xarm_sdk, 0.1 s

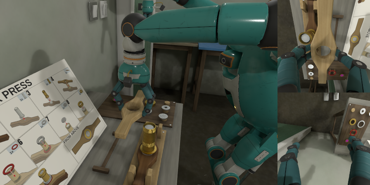R 524 -174 295, 0 0 -100, 0 100 0, 126, tips 0 -75 146, 12 74 147, -12 74 147. L 553 351 159, 1 0 -100, 98 -20 1, 55, tips 0 36 145, 12 -36 147, -12 -35 146. Camera 518 863 473, 3 -89 -45, -100 -5 2
right.set_servo_cartesian([523.9, -174.1, 295.2, 180.0, 0.0, 180.0])
right.set_gripper_position(850)
right.move_thumb(0.0, -74.9, 145.6)
right.move_index(11.5, 73.6, 146.7)
right.move_middle(-11.5, 73.6, 146.7)
left.set_servo_cartesian([553.4, 350.5, 159.0, 179.4, -0.4, 78.6])
left.set_gripper_position(368)
left.move_thumb(0.0, 36.3, 145.3)
left.move_index(11.5, -35.6, 146.5)
left.move_middle(-11.5, -35.1, 146.4)

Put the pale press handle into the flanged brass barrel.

left.set_servo_cartesian([551.4, 352.0, 159.1, 179.4, -0.4, 78.6])
left.set_gripper_position(268)
left.move_thumb(0.0, 17.5, 141.2)
left.move_index(11.5, -20.9, 143.6)
left.move_middle(-11.5, -22.3, 144.5)
